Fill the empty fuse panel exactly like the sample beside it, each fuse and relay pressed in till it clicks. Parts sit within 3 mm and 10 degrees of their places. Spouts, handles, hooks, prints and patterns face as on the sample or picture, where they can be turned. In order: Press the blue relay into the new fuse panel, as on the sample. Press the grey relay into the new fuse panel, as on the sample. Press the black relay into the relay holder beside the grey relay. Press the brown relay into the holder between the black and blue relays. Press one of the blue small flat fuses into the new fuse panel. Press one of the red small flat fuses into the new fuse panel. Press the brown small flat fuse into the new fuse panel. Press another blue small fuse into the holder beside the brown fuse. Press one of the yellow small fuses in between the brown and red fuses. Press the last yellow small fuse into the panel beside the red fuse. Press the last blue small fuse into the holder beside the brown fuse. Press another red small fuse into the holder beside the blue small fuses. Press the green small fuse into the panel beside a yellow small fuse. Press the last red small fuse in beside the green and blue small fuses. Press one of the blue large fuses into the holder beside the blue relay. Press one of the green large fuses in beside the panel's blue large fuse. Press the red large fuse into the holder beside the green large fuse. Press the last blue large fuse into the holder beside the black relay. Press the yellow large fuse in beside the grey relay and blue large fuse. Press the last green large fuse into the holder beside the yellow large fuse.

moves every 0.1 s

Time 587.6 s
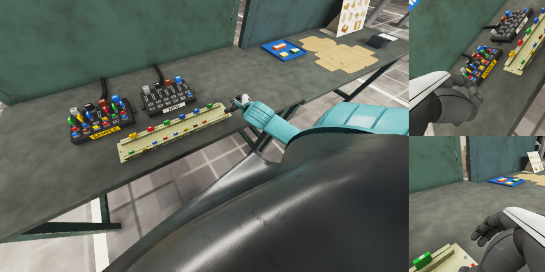C557 R529614363446574540558498581045t515519624i524579625m506579625e598593280 L393574247500600500522500402000t533422595i529390621m506460564e391534152

R501501504495484491500t500508500i500488500m500488500e520473524
R500502504495484490500t500508500i500488500m500488500e519471525
R500502503496485490500t501500500i500497500m500498500e515473524
R500502503497485490500t500504499i500498499m500498499
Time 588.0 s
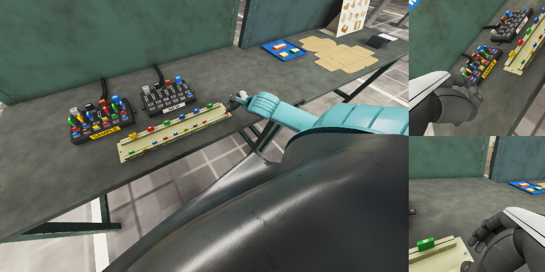C557 R529616364451585521535497594025t515527624i524567625m506567625e606582290 L393574247500600500522500402000t533422595i529390621m506460564e391534152

R500502503497485490500t500501500i500498500m500498500
R500500502498491494500t500503500i500496500m500496500
R500500501500496497500t500503500m500496500
R500501501500493495500t500501500i500499500m500499500
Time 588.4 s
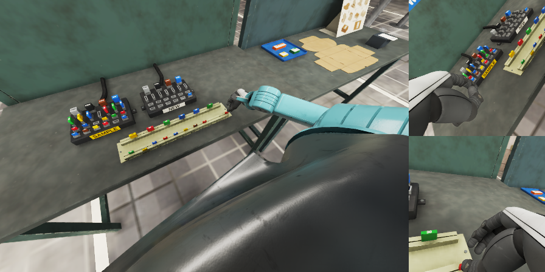C557 R529616364457589513522496598018t515530624i524563625m506563625e608575296 L393574247500600500522500402000t533422595i529390621m506460564e391534152

R500502502499488492500t500505499i500498499m500498499
R500502503499485490500t500499500i500501500m500501500
R499502502500484489500t500502500i500499500m500499500
R499502502501484489500t500505499i500498500m500497500
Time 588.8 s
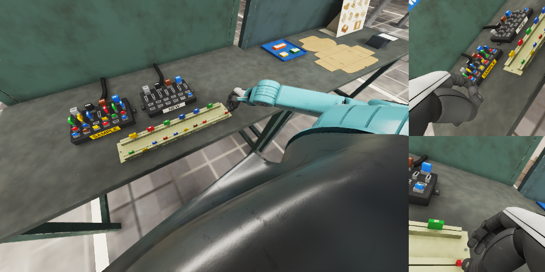C557 R530617365469595505498495600016t515532624i524563625m506562625e610566303 L393574247500600500522500402000t533422595i529390621m506460564e391534152

R499503502501485490500m500497499e500474518
R499503502501485490500t500499500i500501500m500501500
R499503502502484490500t500501500i500499500m500499500
R499502502503484490500t500497501i500500501m500501501
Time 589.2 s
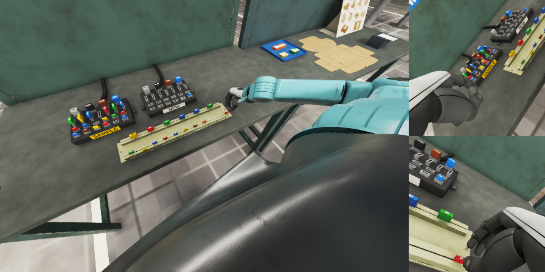C557 R530619366481598502477494597012t515535623i524562625m506561625e609556310 L393574247500600500522500402000t533422595i529390621m506460564e391534152

R500502501504485490500t500500501i500499500
R499503500504485490500t500497501i500501500
R499503501504485491500
R500501501503491495500
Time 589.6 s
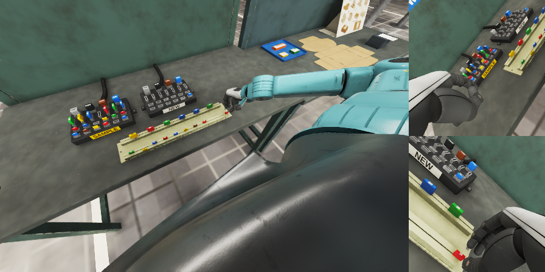C557 R530620366496600506453493588014t515532624i524562625m506561625e607548316 L393574247500600500522500402000t533422595i529390621m506460564e391534152

hold
R500500500500500500500
hold
hold
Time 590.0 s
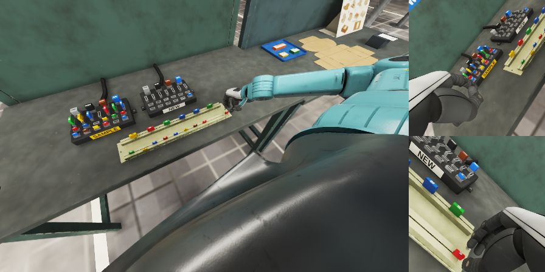C557 R530620366497600506453493588015t515532624i524562625m506561625e607547316 L393574247500600500522500402000t533422595i529390621m506460564e391534152

R496502498e499503501
R492505496e498510501
R493507496500499500500
R495508497t500503500i500498500m500498500
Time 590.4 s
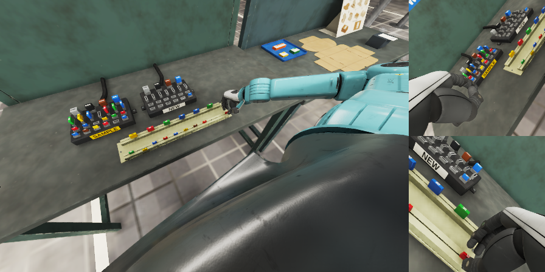C557 R528622365497600506452493587015t515532624i524562625m506561625e606551316 L393574247500600500522500402000t533422595i529390621m506460564e391534152

R498507499t500505500i500496500m500495500
R499505500t500505500i500496500
Rt500505500i500496500m500495500
Rt500505500i500496500m500495500
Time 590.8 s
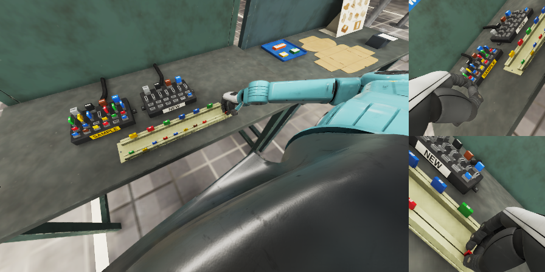C557 R527624365497600506452493587004t516537625i524557625m506556625e606555315 L393574247500600500522500402000t533422595i529390621m506460564e391534152

Rt500503500i500495500m500495500
Rt500499500i500495500m500500499
Rt500505499i500499500m500498499
R500499500t500511496i499498498m500496498
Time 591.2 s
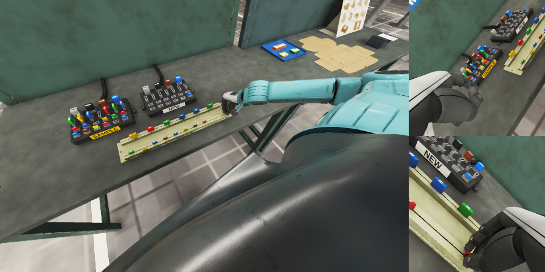C557 R527624365497600506452493587003t515537625i524555626m507555625e606555315 L393574247500600500522500402000t533422595i529390621m506460564e391534152

R499493500t501516495i499497498m499493498
R495486502t501515495i498495498m499493497
R484484506501501500500i498494498e491522501
R472486508i499493497e482544501
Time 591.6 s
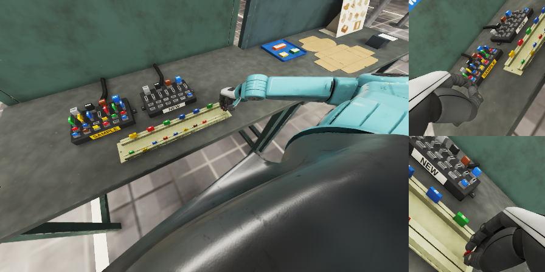C557 R522619366497600507453493588001t516539625i523556625m506554626e604557316 L393574247500600500522500402000t533422595i529390621m506460564e391534152

R461488510
R453489513
R448490514
R446491514
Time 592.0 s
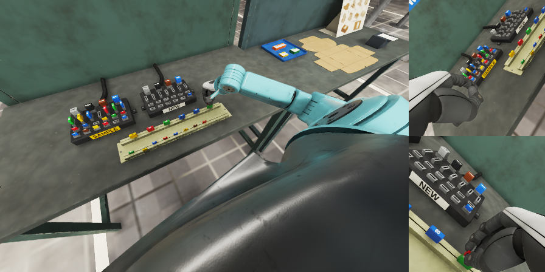C557 R502614371497600506453493588000t516539625i524555625m506554626e587577321 L393574247500600500522500402000t533422595i529390621m506460564e391534152

R446492514
R447493514
R447495515
R448497515
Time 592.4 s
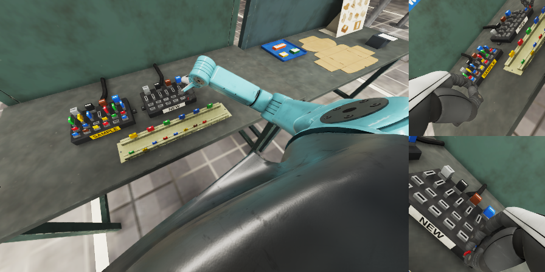C557 R482612377497600506453493588000t515539625i524555625m506554626e561584327 L393574247500600500522500402000t533422595i529390621m506460564e391534152

R452500513
R459503511
R472507508
R487511504
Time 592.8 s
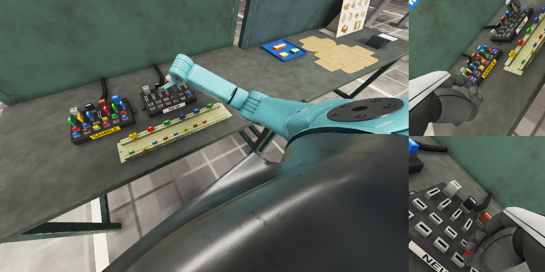C557 R464613381497600506453493588000t516539625i524555625m506554626e543583329 L393574247500600500522500402000t533422595i529390621m506460564e391534152

R497510501
R500505500
hold
hold
R500501500500499500500
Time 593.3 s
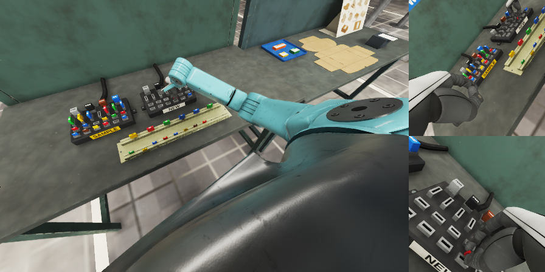C557 R463616381497600507453493588000t516539625i524555625m506554626e542584328 L393574247500600500522500402000t533422595i529390621m506460564e391534152

R499501500501499499500
R499502500
R499503500
R500505500
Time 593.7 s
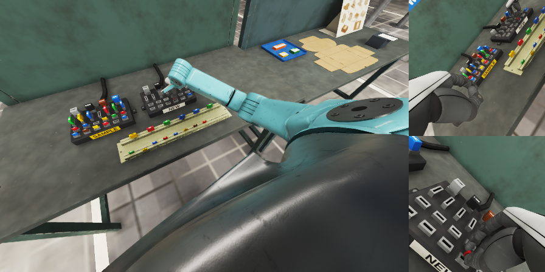C557 R463617382498600507452492587000t515539625i524555625m506554626e542584328 L393574247500600500522500402000t533422595i529390621m506460564e391534152

R501506499
hold
R501504500
hold
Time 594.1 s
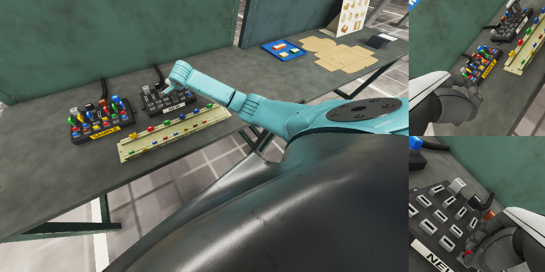C557 R463617381497600508452492587000t515539625i524555625m506554626e542584328 L393574247500600500522500402000t533422595i529390621m506460564e391534152

hold
R501508500t502517493i498492497m499491495
R502511499t503527488i497487495m499487493
R503514499t504532483i496484493m499484491
